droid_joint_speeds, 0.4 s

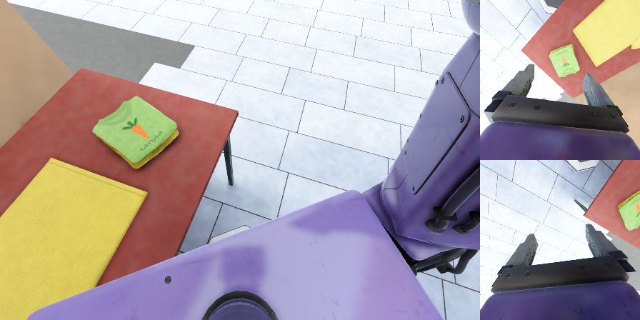R joints 167 -15 -37 74 67 -130 17, 444 -339 472, 0 0 -100, 0 100 0, 94. L joints 164 -3 26 49 62 -156 91, 442 108 541, 0 0 -100, 0 100 0, 94. Torso joints 692. Base. Head -20 64. Camera 112 -21 586, 41 -15 -90, -34 -94 0

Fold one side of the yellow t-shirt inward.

[-0.03, 0.01, 0.01, -0.03, 0.01, -0.01, 0.02, 0.00, -0.03, 0.00, -0.01, -0.03, 0.01, -0.02, 0.01, 0.00, 0.000, 0.027, 0.000, 0.023, 0.00, 0.00]
